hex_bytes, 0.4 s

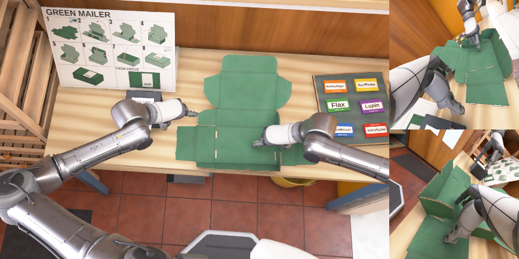R 251 1230 366, -1 100 4, -99 -1 12, 63, tips 10 -4 134, 16 103 136, 7 47 75, -11 44 66. L -53 1147 426, 17 98 8, -88 19 -43, 65, tips 10 5 133, 16 -107 136, 7 -47 80, -11 -43 71. Base. Camera 1246, 0 94 33, 100 1 0

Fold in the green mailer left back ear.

7FE8008018008008008938007D77FB7FE8217FE8008017D38008097D87D08267E38278067C95E9800800800800800800800800800800800800800800800
